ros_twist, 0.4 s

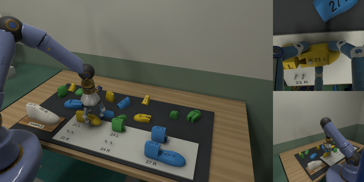R 459 -149 52, 0 -1 -100, -54 -84 1, 49, tips 0 -30 145, 26 15 146, -32 20 147. Base. Camera -279 -655 731, 80 29 -52, 34 -94 0

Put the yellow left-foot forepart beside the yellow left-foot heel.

twist: {linear: {x: -0.001, y: -0.001, z: -0.034}, angular: {x: 0.00, y: 0.00, z: 0.00}}
gripper: {position: 0.034}
thumb: {thumb_x: 0.000, thumb_y: 0.000, thumb_z: 0.000}
index: {index_x: -0.001, index_y: 0.003, index_z: 0.000}
middle: {middle_x: 0.000, middle_y: 0.000, middle_z: 0.000}
cmd_vel: {linear: {x: 0.000, y: 0.000}, angular: {z: 0.000}}
